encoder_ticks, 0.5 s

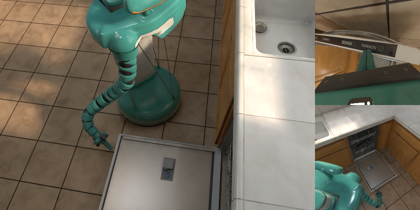R joints 59 5 21 7 102 -33 25, 257 -510 143, 87 26 -41, -42 82 -38, 0. Torso joints 202. Camera 1096 -596 1925, -45 28 -85, 57 82 -4
2721,2108,2282,2128,3208,1672,2338,0,202

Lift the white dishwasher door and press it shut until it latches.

2934,2122,2202,2154,2997,1664,2360,5,184
